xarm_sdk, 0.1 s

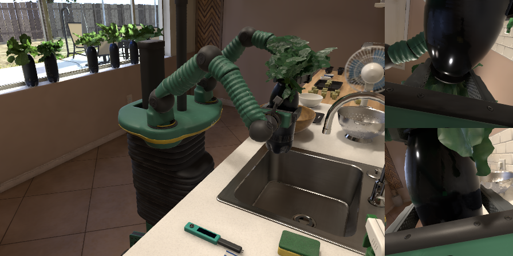R 539 -54 237, 0 100 0, 100 0 0, 102. L 538 -79 349, -7 -100 0, 100 -7 0, 63. Base. Camera 785 -1121 588, -48 79 -39, 85 53 1
right.set_servo_cartesian([538.7, -53.6, 236.6, 94.4, -89.8, 175.5])
right.set_gripper_position(787)
left.set_servo_cartesian([537.9, -79.4, 349.3, -24.0, 89.9, -118.2])
left.set_gripper_position(484)
base.move(0.0, 0.0, 0.0)

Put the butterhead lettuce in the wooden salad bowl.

right.set_servo_cartesian([538.1, -53.2, 238.7, 169.3, -89.8, 100.6])
right.set_gripper_position(715)
left.set_servo_cartesian([536.7, -79.5, 349.5, -35.8, 89.9, -130.0])
left.set_gripper_position(440)
base.move(0.0, 0.1, 0.0)
